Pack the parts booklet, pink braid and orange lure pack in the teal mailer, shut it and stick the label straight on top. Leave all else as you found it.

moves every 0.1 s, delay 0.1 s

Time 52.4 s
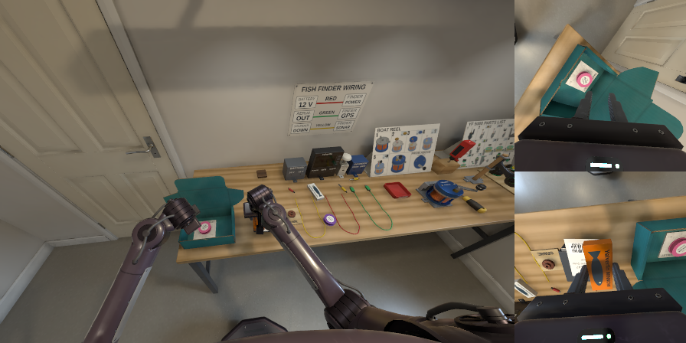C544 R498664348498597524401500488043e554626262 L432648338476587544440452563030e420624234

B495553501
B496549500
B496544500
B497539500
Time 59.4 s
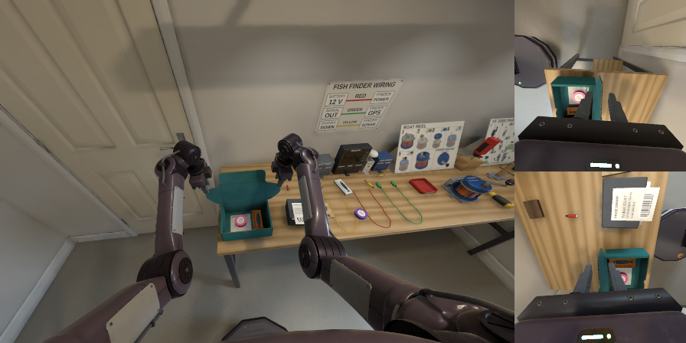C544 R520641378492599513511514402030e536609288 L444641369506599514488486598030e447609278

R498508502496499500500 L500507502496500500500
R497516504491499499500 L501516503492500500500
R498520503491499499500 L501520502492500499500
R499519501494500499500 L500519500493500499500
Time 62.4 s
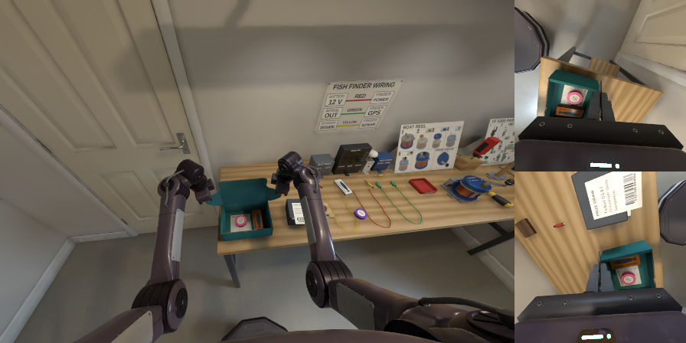C544 R520651371490597522482520404002e541619276 L445651362504597524459480589002e445619264

R497502491500518504500 L505501492502482496500
R496502491500518504500 L505501492501482496500
R496501491500518504500 L506501493501482496500
R496501491500518504500 L507501493501482496500
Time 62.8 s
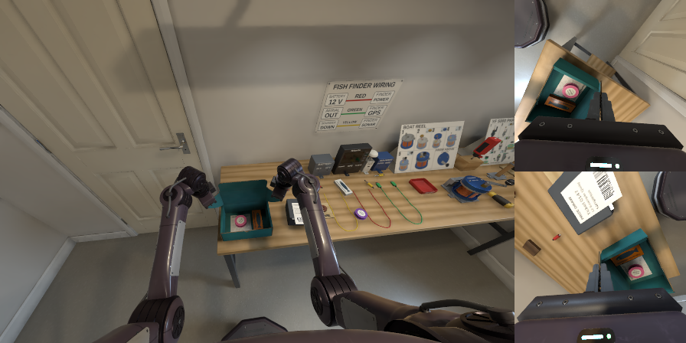C544 R519653367491596526455519413002e543622269 L447652358502596527435481574002e444622258

R495501492499518504500 L507501494501482496500
R494501493499518504500 L507501494501482496500
R494501493500518504500 L507501495501482496500
R494501493500518504500 L508500495501482496500
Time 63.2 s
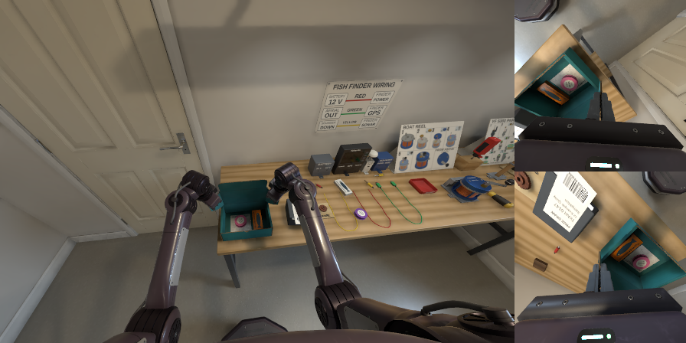C544 R517653364492596528432515429002e545624266 L450653356501596529416485553002e442624254

R493501494499517505500 L508500496501482496500
R493501494499517505500 L508500497501483496500
R493501495500518504500 L508500498501483495500
R492501495500518504500 L508500498501482495500
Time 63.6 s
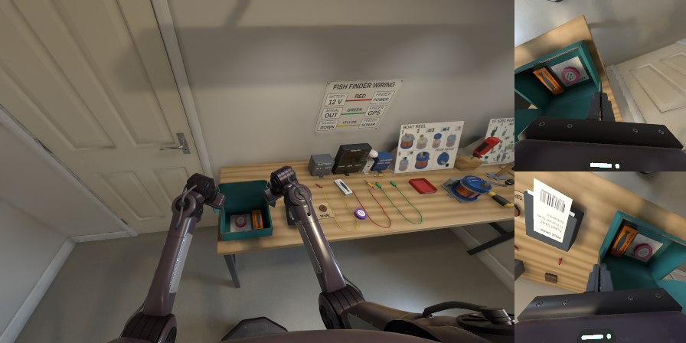C544 R514654362493595530414509450002e547625264 L453654355499595530404490527002e441625252

R492501496499517505500 L508500498501482496500
R492501496500517505500 L508500498501482496500
R492502494502517505500 L508501497503483496500
R493504493505515505500 L508503495506485496500
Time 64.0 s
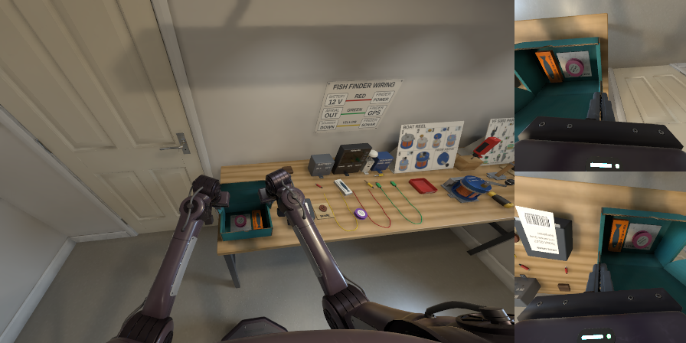C544 R511654361495595531403503476002e550625264 L457654354497595531400497499002e439625251

R496507491510511505500 L506506492511489498500
R499510489515506504500 L504509490515494500500
R500513488517503503500 L503512488517497501500
R500514488518501503500 L503514489518499502500
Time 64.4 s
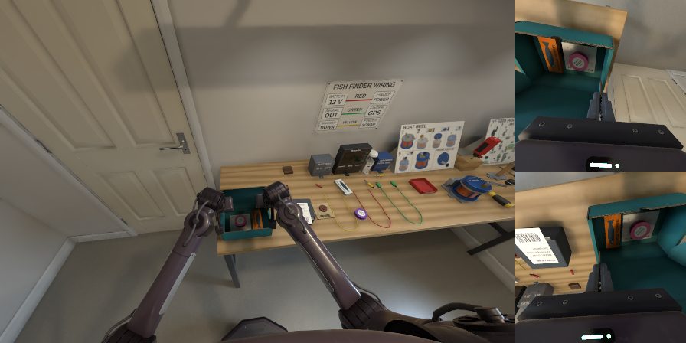C544 R509657357495589546400498493002e561626258 L460657351494589545402502482002e429626244

R500516489518499502500 L502515490518500502500
R500517491518499502500 L502516491518501503500
R500518492518499502500 L502517493518501503500
R501517493518499502500 L501516494517501503500
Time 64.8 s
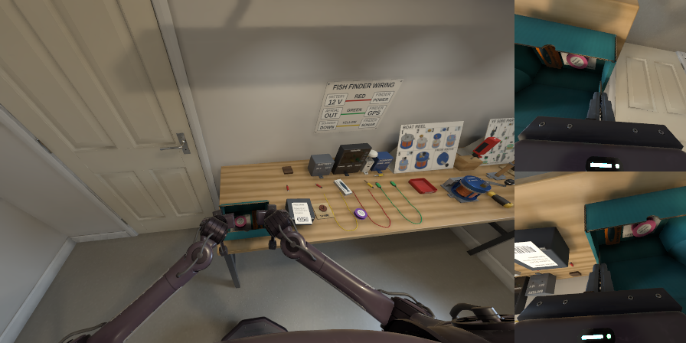C544 R509664354492572568400495494002e581622257 L460664347491573568402505482002e409620241

R501515493515499502500 L501513494515500502500
R500512495512499501514 L501510495512500502514
R500507497507500500500e498501501 L501505498507500501500
hold
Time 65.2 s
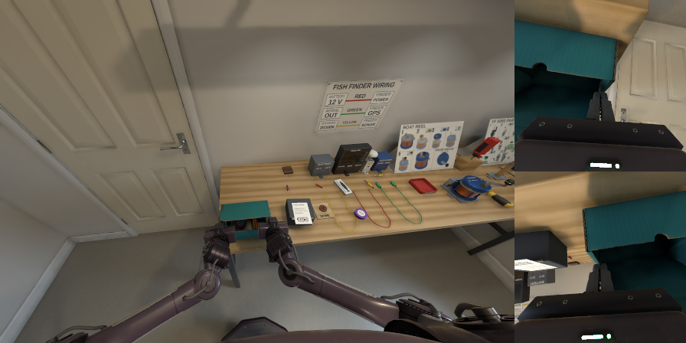C544 R509670351490554583401494492002e583621256 L460670345489555583402505484002e406619242

hold
hold
hold
hold
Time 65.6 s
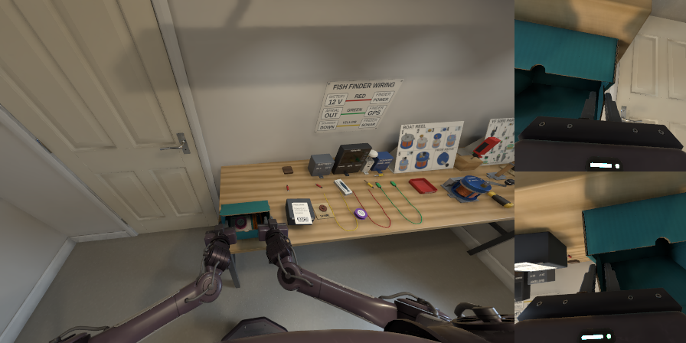C544 R509671351490553584400495492016e583620257 L461671345489553584402506484016e407619241

hold
R502494491 L500494490e495497500
R504488483500498499500 L498489482499500501500
R506486481500494496500 L487488483496501503500
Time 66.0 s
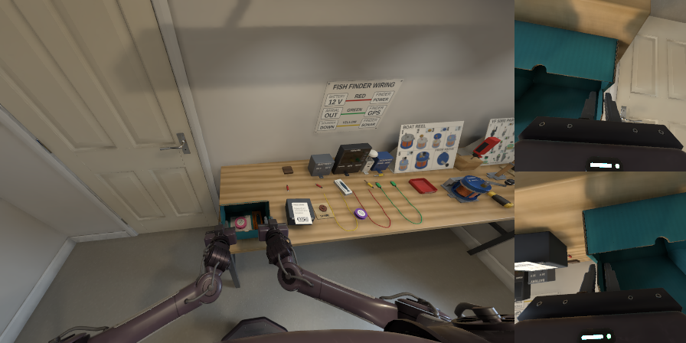C544 R510670350490553584400495492016e584620256 L461670343489553584402506484016e406619241

R510486486501491493500 L475490488492503506500
R512487490501488492500 L461491492489505508500
R513488492500486491500 L454492496487505509484
R513488492500485490500 L460492505486506508500e482487484
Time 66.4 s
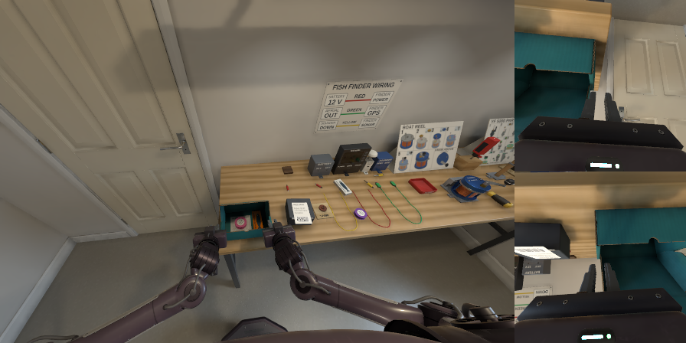C544 R513664344484554583402504479016e594615255 L450665338488561578401496488016e395612237

R512487491501485490510 L471492516485507507500e507507485
R509486492501485492500 L481494527485508505500e536528497
R507485494502485493500 L488497536484508503500e553535518
R503483496503485494500 L491498541483508503500e556527541
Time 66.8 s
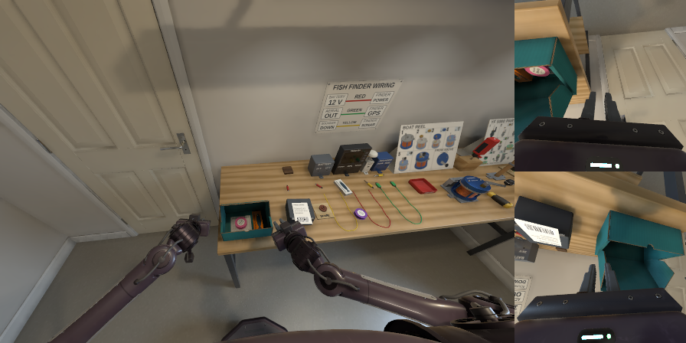C544 R519659340473556578411518457016e608603256 L437662346488576564401484501016e397614233

R499482497503484495500 L493496543483508503500
R496481497503483496500 L497496542483508502500
R494479496504482497500 L501496539484508502500
R493478496504482497500 L513496531483507500500
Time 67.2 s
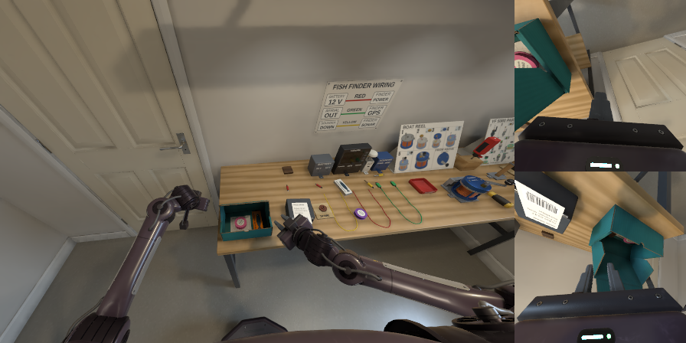C544 R518651339459555573426527438026e615592257 L433662364492590544403483517000e419620254

R493479495504483497500 L528496521483505499500
R493479496504483497500 L541496513483502498500
R494480496504482497500 L548497507483500497500
R492480497504483497500 L545498503485500497500
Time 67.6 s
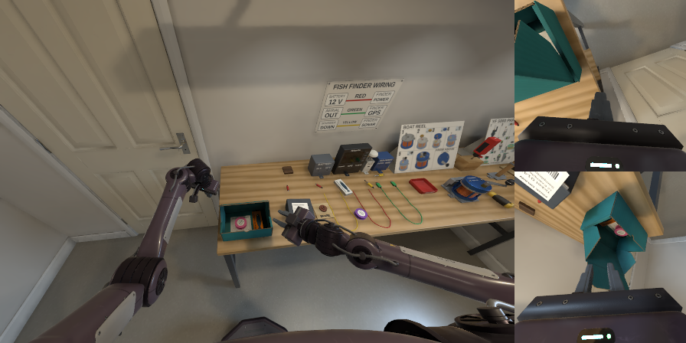C544 R515642337444554563447534423026e620582259 L444661375496598519404491528000e434609278

R490481497504483496500 L534498501489501498500
R485482498505483496500 L518498499494500499500
R480483500505483497500
R472485502505483497500
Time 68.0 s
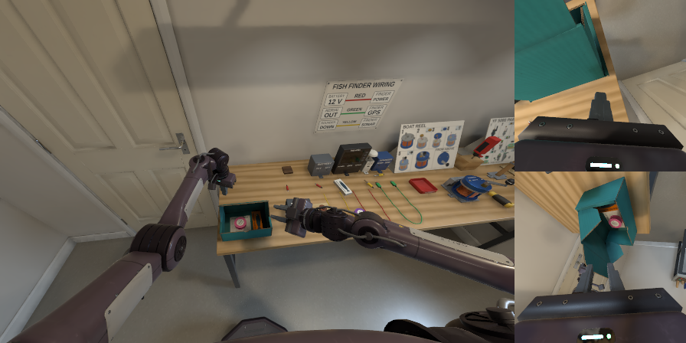C544 R510633336430553548473543414026e619579263 L459660376499600501404499529000e442596289

R465486505506483497500
R462488508506483497500
R462490508506484497500
R467491506506487497500e475511531
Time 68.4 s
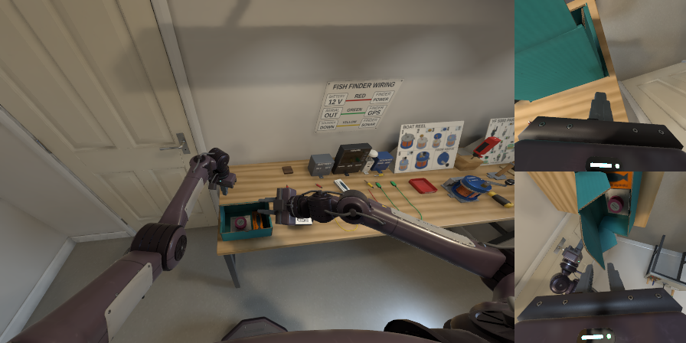C544 R497628339423553535495550414026e613586272 L460660377499600502404499529000e443596289

R474493503504490498500 L500499498
R485495501502494499500
hold
R500499498501500500500
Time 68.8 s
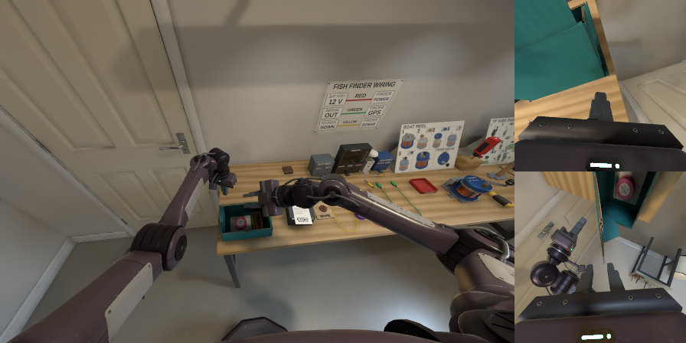C544 R486625341419553526510556417026e605589281 L460660376499600502404499529000e443596289

hold
hold
hold
R498500500 L498499498
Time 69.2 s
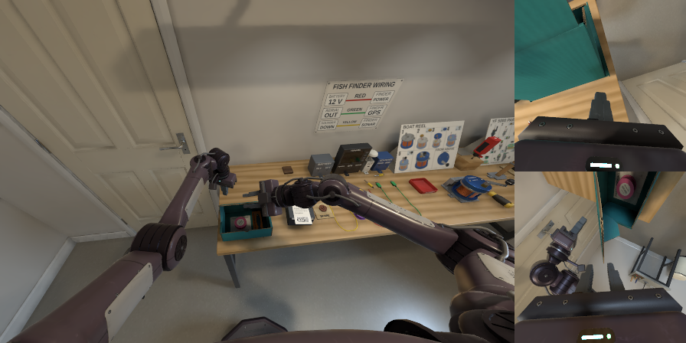C544 R486625341419553526510556418026e605589281 L460660377499600502404499529000e443596289

R498500500 L497499498
hold
hold
R499499499
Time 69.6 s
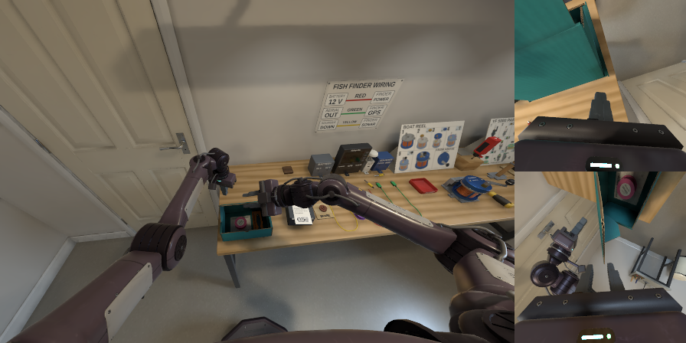C544 R486625342419553526510556418026e605589281 L459660377499600502404499529000e443596289

hold
R498503498501500500500 L502499495
R495511498503500500500 L508500491
R493516498504500500500 L513502487
R492515502 L516502485500500499500
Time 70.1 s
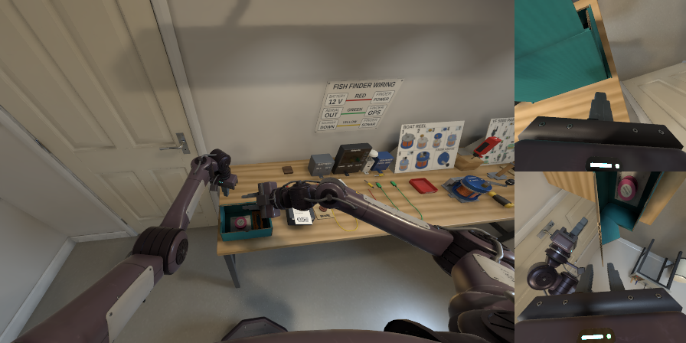C544 R484629341419552527510558419026e604590281 L462660375499600502404499529000e444598288

R492512506501501500500 L516503485
R492511506 L514503486
R493510505 L512502489
R496505503 L506500494
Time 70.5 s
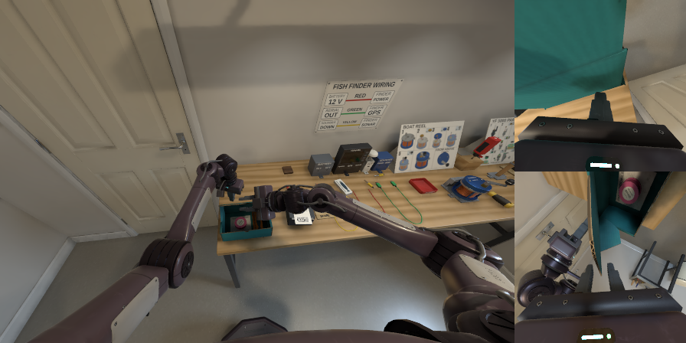C544 R481635344419552529510560420026e600595282 L470662369500600502404499529000e448604282

R499500500
hold
R499499498500500500474
hold
hold
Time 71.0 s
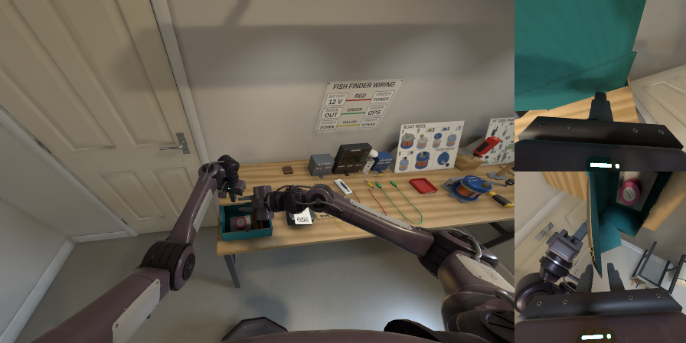C544 R481635345419552529510560420026e599595282 L470662369500600502404499529000e448604282

L499499498
hold
hold
hold
hold
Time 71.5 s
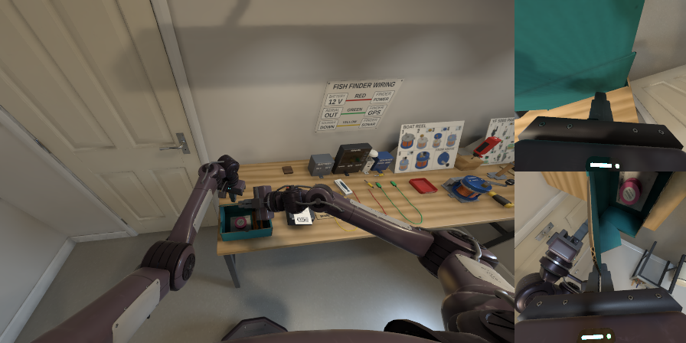C544 R481635345419552529510560420002e599595282 L470662368500600502404499529000e448604282

R500500498502500500500
R500501496507500500500 L499500497
R500503495512500501500 L500501495
R500505493515500502500 L500501494
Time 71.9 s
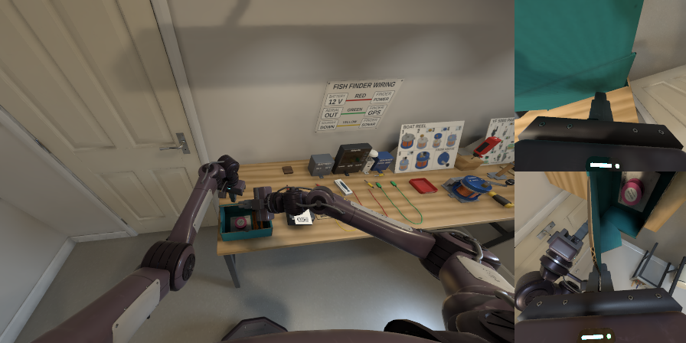C544 R481636344419550531509563423002e600595281 L470662368500600502404500529000e448605282

R500506493517500502500 L499501495
R500506494518500502500 L499501497
R499506495518500502500
R499507495519500502500
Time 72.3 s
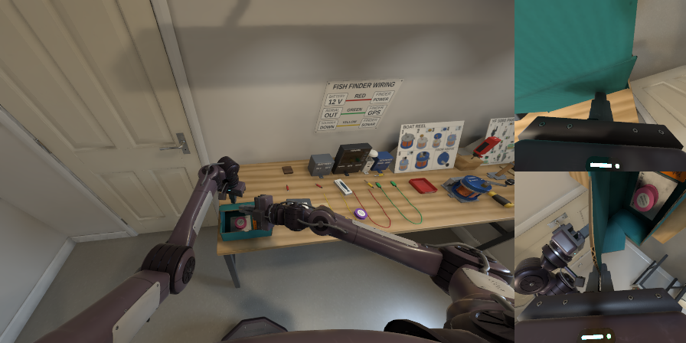C544 R481638342418539542508580440002e603598275 L470663367500600502404499529000e448606281

R499507496519500503500
R499507497518500503500
R499507498518500502500
R499507498519500502500
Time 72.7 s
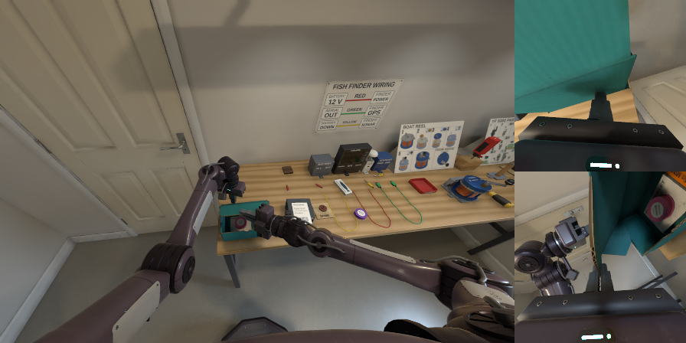C544 R481642340417524550505593464002e602602270 L470663368500600502404499529000e448605282

R499507499519501503500
R498507499518501503500
R499507499518500502500
R499507500518500502500
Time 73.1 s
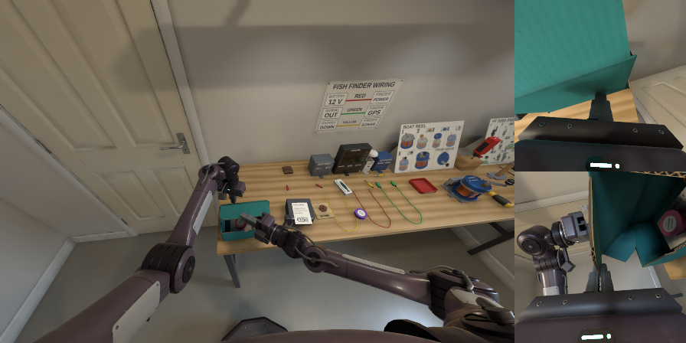C544 R482646339416506554501600491002e599607266 L470663368500600502404499529000e448605282

R498507501518501502500
R498507501518501502500
R498507501517501502500
R498505501514501502500
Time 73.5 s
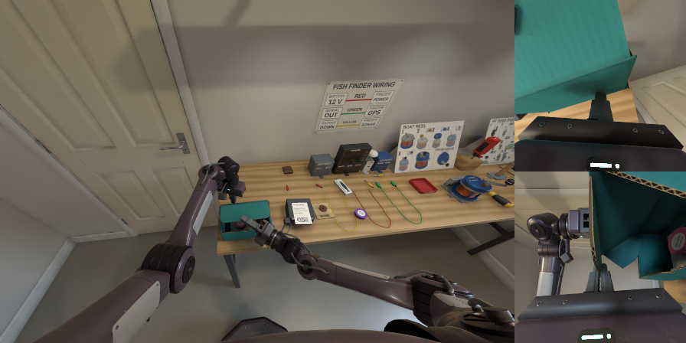C544 R482650339416489553498598518002e592612265 L470663368500600502404499529000e448605282

R498502501508500501512
R499497500498500500500
R499493499490500499500
R499490499485500498500
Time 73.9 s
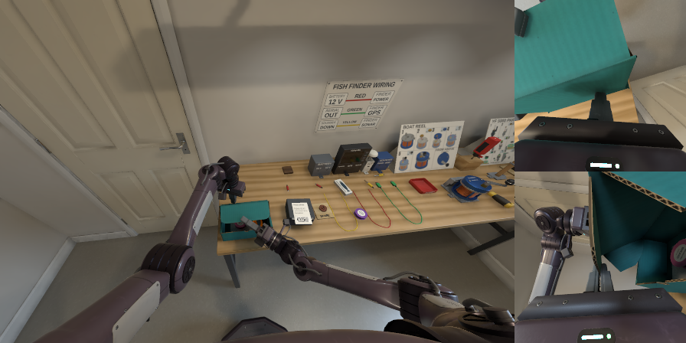C544 R482651339416482552497596528002e589615265 L470663367500600502404499529000e448605281

R500491497482500498500e518486504
R501490495481500498500
R503489492481500497500
R504487490482500497500
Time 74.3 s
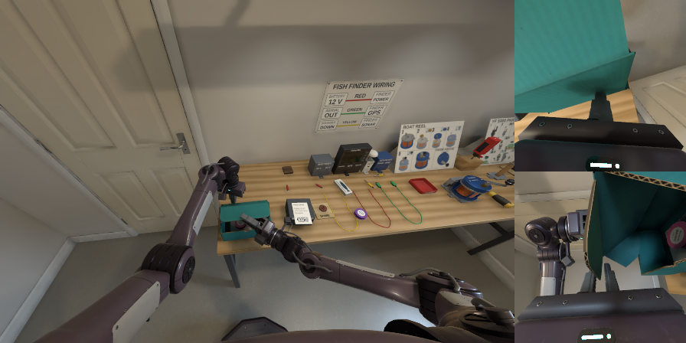C544 R482647339416498555499600502014e597609266 L470663367500600502404499529000e448606281

R504487489482500498500
R503487491482500498500
R500488492482500498500
R496489494482500498500
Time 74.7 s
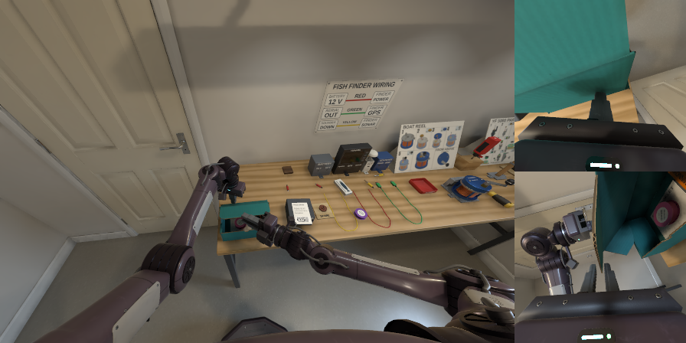C544 R484641335417517553503597474014e604602266 L470663367500600502404499529000e448606282

R495489496483499498500
R495491496486499498500
R496494497491500498500
R498497498496500499500
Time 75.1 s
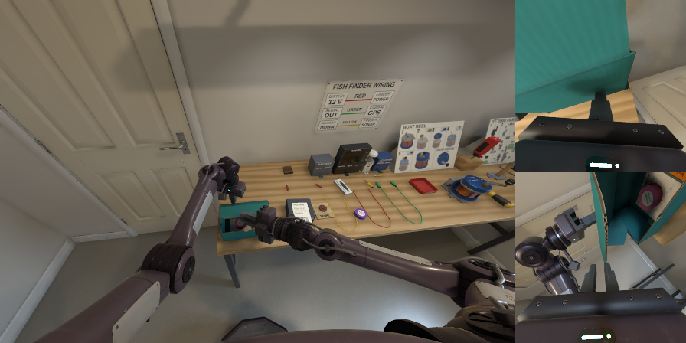C544 R483637333417532546506587451014e607597269 L470663367500600502404500529000e448606281

R499498498
hold
R499499499500500500486
R499500499
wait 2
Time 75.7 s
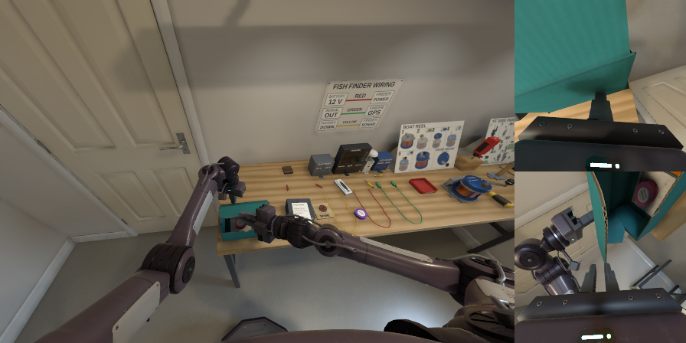C544 R482636333417534545506585447014e607597269 L470663367500600502404499529000e448606281

hold
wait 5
R499499498
hold
R499499498
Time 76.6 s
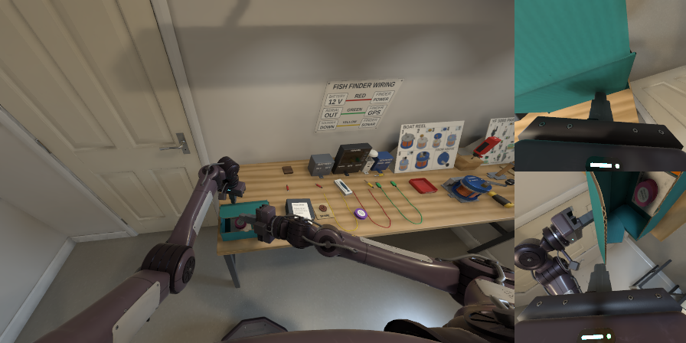C544 R482636333417534545506585447000e607597269 L470663367500600502404499529000e448606281

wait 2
R500506501 L499500498
R500513502501499500500 L499501497
R500511502
R499507501 L499502497
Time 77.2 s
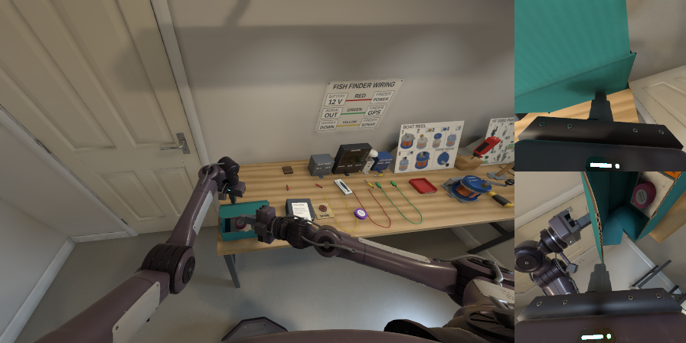C544 R482639334417534545507585448000e606598269 L470663367500600502404499529000e448606281

R499508498
R500511496 L499502496
R500514497
R499516498
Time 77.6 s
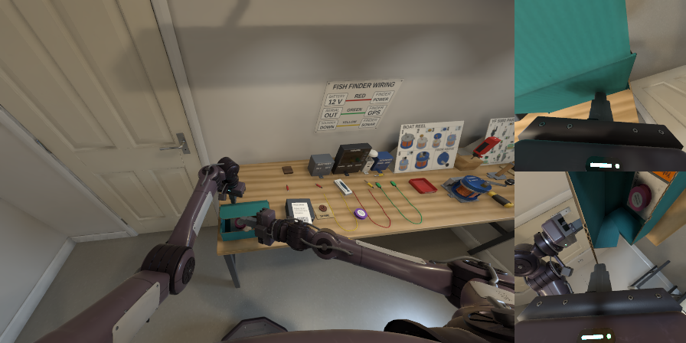C544 R482643333417534544507585448000e605599269 L470663367500600502404499529000e447606281

R499517499 L500502496
R499517500
R499517502 L500503496
R499517504
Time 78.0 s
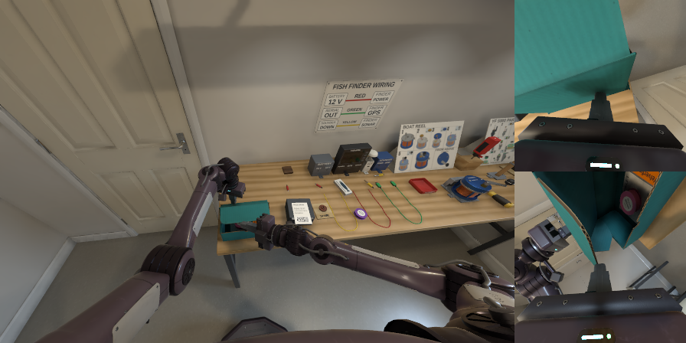C544 R482651332417534544507585448000e603602268 L470664367500600502404499529000e447606281

R498517505 L500503496
R498516506 L500504495
R498516508 L500504495
R498515509 L500504495
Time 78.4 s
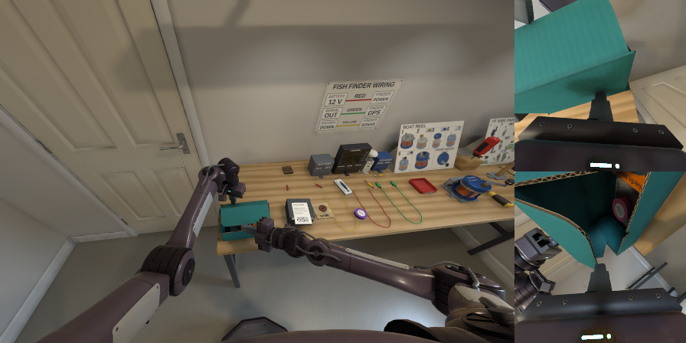C544 R482658334417534544507585448000e600605268 L470664367500600502404499529000e447607281

R498514510 L500505494
R498512511 L500505494
R498509512 L500506494
R498507511 L500507494
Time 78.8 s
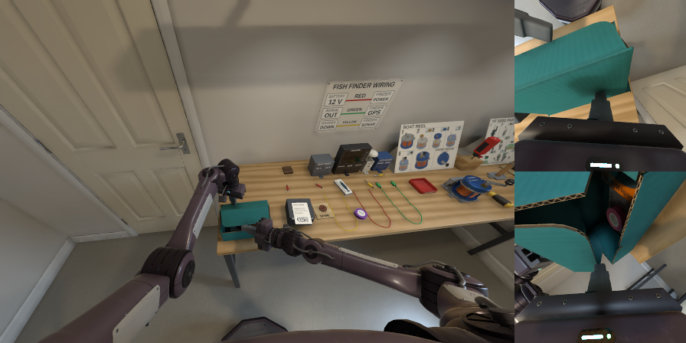C544 R482665338417534544507585448000e596607269 L470665366500600502404499529000e447607280

R498506508 L500508493
R499505505 L500510492
R499503502 L500511492
R499501500 L500511492
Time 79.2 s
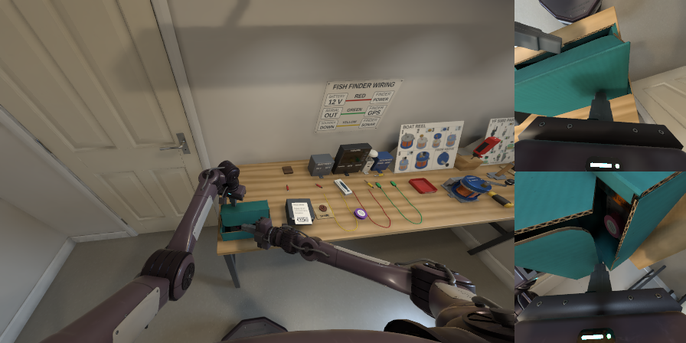C544 R482669340417534544507585447000e594609271 L470666365500600502404499529000e447608279

R499499499 L500511493
R499498498 L500511494
R500497497 L500511495
R500498496 L500511495
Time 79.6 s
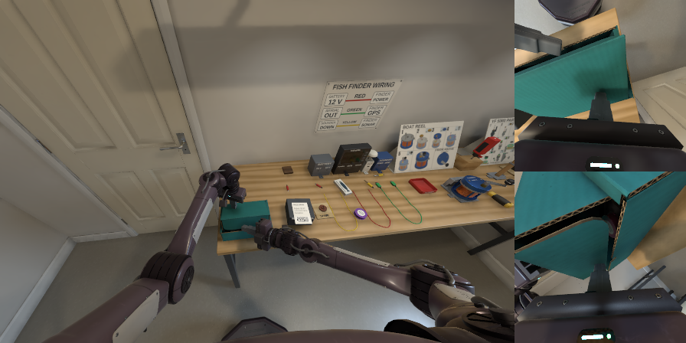C544 R482670340417534544507585447000e594609271 L471668364500600502404499529000e447609278

R500498496 L499511496
R501499494 L499511496
R507498492e507494499 L499511496
R513495491 L499510497
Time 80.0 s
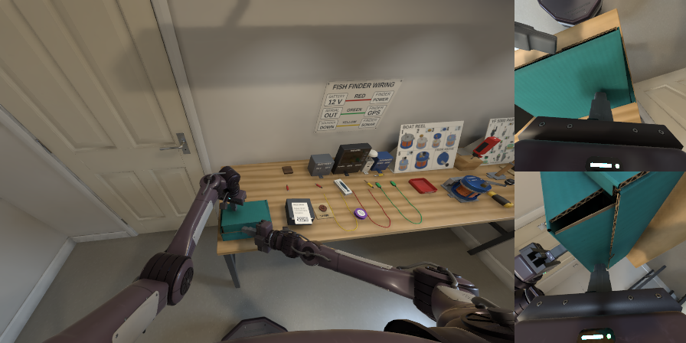C544 R482670337417534544507585448000e595609269 L471671362500600501404500529000e447610278

R515494491 L499509497
R516494492 L499508498
R515494493 L499507498
R513495493 L499506499
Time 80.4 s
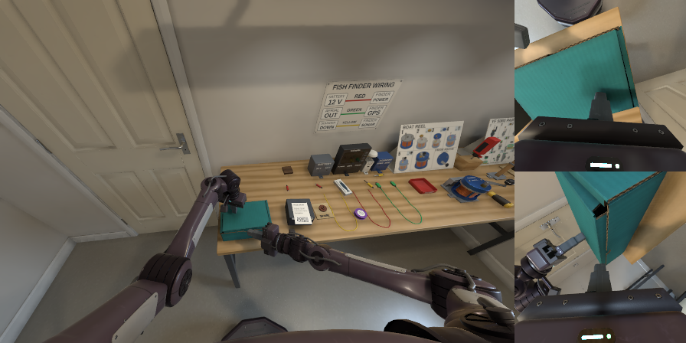C544 R489668334417534544507585448000e601605267 L471675362500600502404500529000e446610277

R507497495 L499505499
R501498498
hold
hold
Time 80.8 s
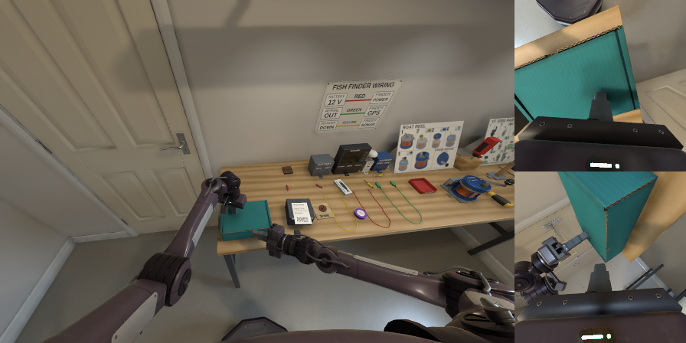C544 R493667332417534544507585448000e604603265 L471676362500600502404499529000e445610278

hold
hold
R500500500
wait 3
R507498501500504498524 L498494498
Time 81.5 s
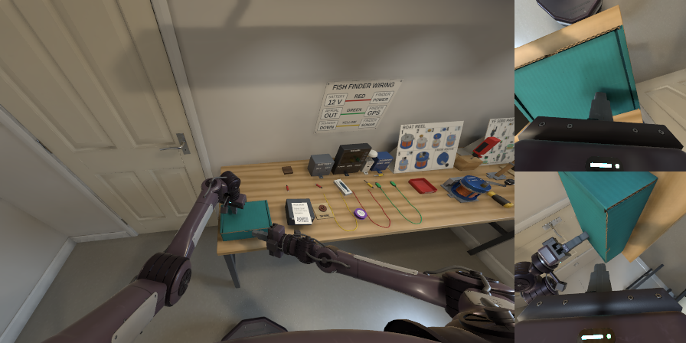C544 R493667333417534544507585448000e604603265 L471676362500600502404499529000e445610278

R517495502501508496500 L495487498500501500500
R525491502502511495500 L486485498501503501500
R531490502503514494500 L476488496502505502500
R533489503503516493500 L471490495502506502500
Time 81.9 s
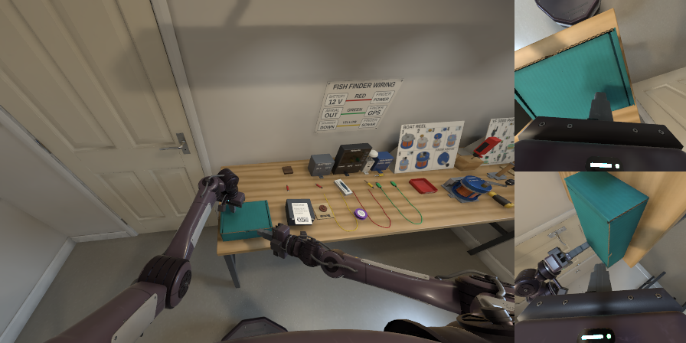C544 R500665333424537553506585448000e608600261 L468672361499600502405499531000e445611275

R534489504502516492500 L472492496502505501500
R534490505503516492500 L483495498501503501500
R535490505503516493500
R536490504503516493500
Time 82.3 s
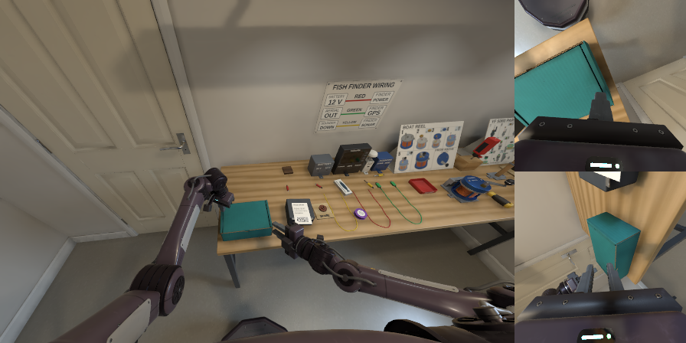C544 R516661336444542571503587451024e614594256 L458669361497600505407496538000e442614273

R535490503503516493500
R534493503503516493500
R534496504503516492500
R534502505503516492500e496508498
